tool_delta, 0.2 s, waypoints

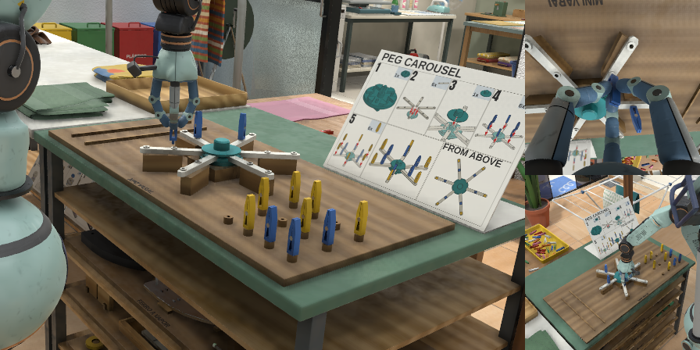R -152 344 1292, 0 100 6, -12 -6 99, 10, tips 0 -10 145, 13 7 146, -13 7 146. Base. Camera 1302, 3 32 95, 100 -8 0

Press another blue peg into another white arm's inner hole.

R499500506502501500490t500506497i486496493m514495493 B500500500
